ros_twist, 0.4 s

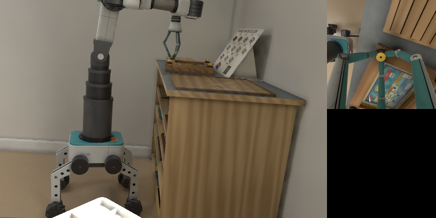R 454 196 868, 0 0 -100, 93 -37 0, 19, tips 0 -17 199, 13 8 199, -12 7 199. Base. Camera -66 -1784 1016, 23 94 -23, 97 -22 8

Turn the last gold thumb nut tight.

twist: {linear: {x: -0.002, y: -0.003, z: 0.000}, angular: {x: -0.01, y: 0.00, z: -2.23}}
gripper: {position: 0.004}
thumb: {thumb_x: 0.000, thumb_y: 0.000, thumb_z: 0.000}
index: {index_x: -0.003, index_y: -0.001, index_z: -0.001}
middle: {middle_x: 0.003, middle_y: -0.001, middle_z: -0.001}
cmd_vel: {linear: {x: 0.000, y: 0.000}, angular: {z: 0.000}}
